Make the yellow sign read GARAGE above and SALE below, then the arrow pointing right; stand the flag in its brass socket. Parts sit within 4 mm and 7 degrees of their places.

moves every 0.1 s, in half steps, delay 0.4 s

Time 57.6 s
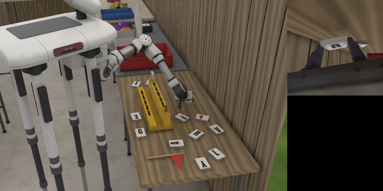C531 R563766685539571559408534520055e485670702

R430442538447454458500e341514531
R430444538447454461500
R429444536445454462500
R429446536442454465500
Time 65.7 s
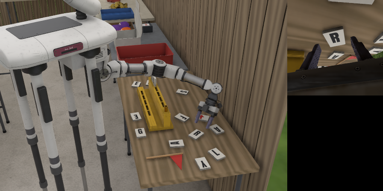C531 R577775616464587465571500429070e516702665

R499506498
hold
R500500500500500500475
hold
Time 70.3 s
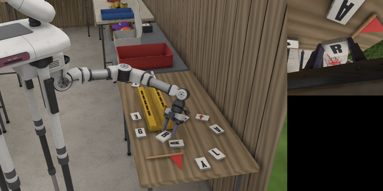C531 R527765590465587464571500430055e467698645

hold
R499478506500500497500
R499456514501502494500
R496440539502504483500
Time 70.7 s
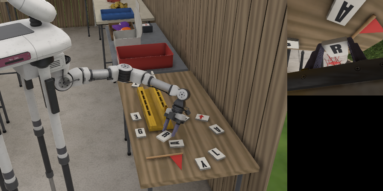C531 R528766590465587464571500430055e467698645

R494432565504506471500
R492424584508508462500
R491422593508512460500
R491426599511514457500
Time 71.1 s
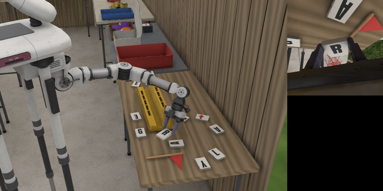C531 R527760592468588465570498429055e464693651

R489434605513512456500
R490448613516514453500
R489462618520514452500
R489470618523514452500
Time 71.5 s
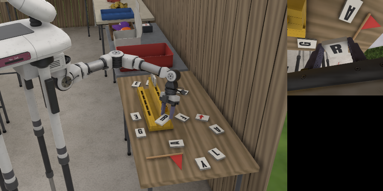C531 R526743611492596472562483424055e448680670

R489472621523514452500e386498551
R489474621526514453500e382508543
R487474622528512453500e385516533
R487474622533510455500
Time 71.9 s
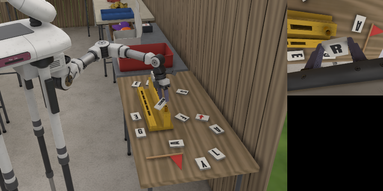C531 R523733635524596484546475415055e425674685

R486476624534510456500
R484478622534508456500
R485482619534506459500
R485500601532504466500
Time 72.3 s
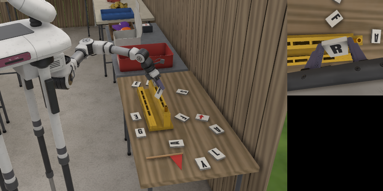C531 R520727661556583499528480406055e400677692

R488522580525502474500
R494544546513502484500
R497558521505500493500
R499548511
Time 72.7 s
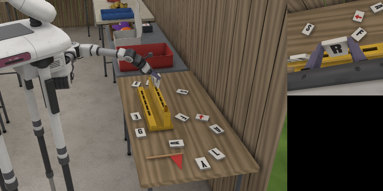C531 R516722687578561514519498402055e380686693

R498532510e499510498
Re500496500
R498504501
hold
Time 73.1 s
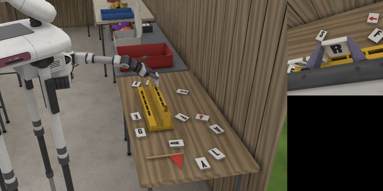C531 R515732695584551518518505402055e376698691

hold
R500508503
R498516504500502500500
R498518504
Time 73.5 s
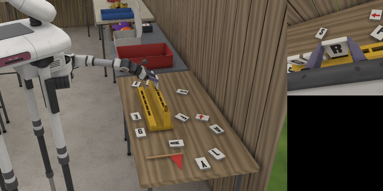C531 R515735696584551518518505402055e376698691

R498514501
R500512497
R500512497
R500508497
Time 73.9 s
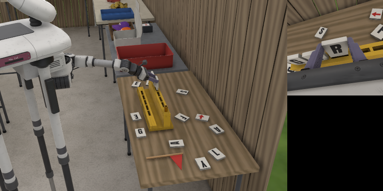C531 R514737697584551517518505402055e376699691

hold
hold
R500508503497500500500
R501516504495500497500
